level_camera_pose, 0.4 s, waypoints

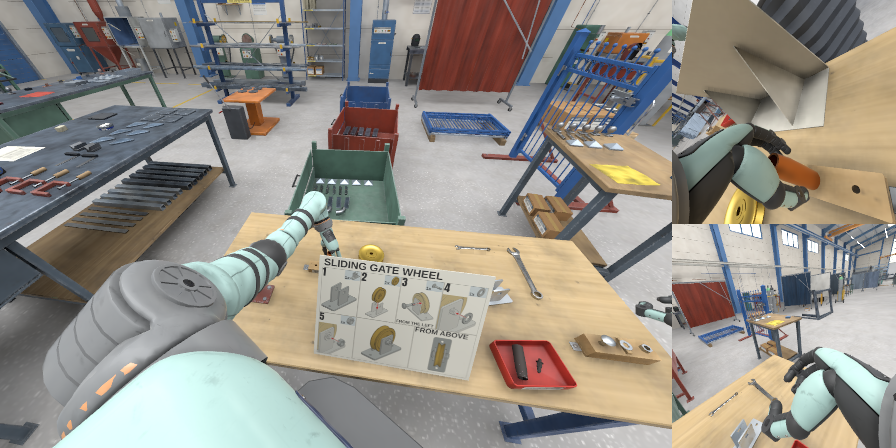R 518 351 184, -18 62 76, 97 1 22, 17, tips 14 19 91, 14 60 91, 5 36 62. L -21 639 502, 0 100 0, -63 0 78, 44, tips 13 -11 104, 20 -68 105, 6 -67 105. Base. Head 37 43. Camera 714, 0 68 73, 100 0 0
R629588296482562576597501522017t500500500i500500500m500500500 L495660375500600500437500578044t500500500i500500500m500500500 B500500500 E500500

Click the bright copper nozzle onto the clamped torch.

R629588296482562576597500522017t500499500m500500499 L495667376500600500437499578044
